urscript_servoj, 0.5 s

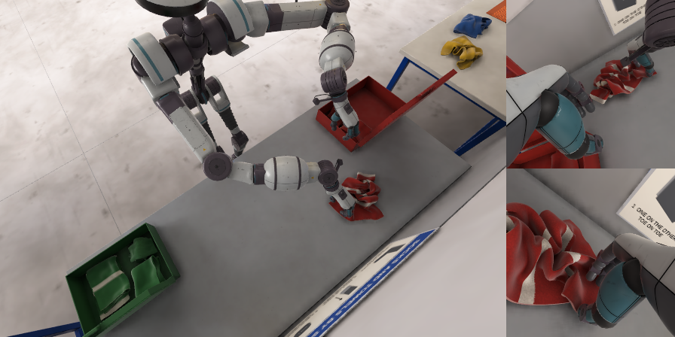R joints 84 4 -77 60 30 -63 59, 888 159 843, 2 1 -100, 100 7 2, 45, tips 21 25 153, 30 91 155, 6 91 154. L joints 86 71 -69 122 50 -73 61, 659 333 1036, 0 1 -100, -99 -12 0, 44, tips 22 -26 153, 29 -90 155, 6 -91 154. Torso joints 499. Base. Camera 954 -305 1988, -38 20 -90, 60 80 -7
servoj([1.4736, 0.0697, -1.3358, 1.0535, 0.5297, -1.1062, 1.0248]) # right
rq_move(159) # right
set_thumb([0.021, 0.025, 0.153]) # right
set_index([0.030, 0.091, 0.155]) # right
set_middle([0.006, 0.091, 0.154]) # right
servoj([1.5051, 1.2355, -1.2008, 2.1345, 0.8785, -1.2805, 1.0607]) # left
rq_move(160) # left
set_thumb([0.022, -0.026, 0.153]) # left
set_index([0.029, -0.090, 0.155]) # left
set_middle([0.006, -0.091, 0.154]) # left
set_torso([0.499])
set_base([0.000, 0.000, 0.0000])

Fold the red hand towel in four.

servoj([1.4689, 0.0812, -1.3344, 1.0661, 0.5269, -1.1060, 1.0252]) # right
set_thumb([0.022, 0.026, 0.153]) # right
set_middle([0.006, 0.091, 0.155]) # right
servoj([1.5060, 1.2343, -1.2004, 2.1337, 0.8789, -1.2816, 1.0603]) # left
rq_move(159) # left
set_thumb([0.022, -0.025, 0.153]) # left
set_base([0.000, 0.000, -0.0001])
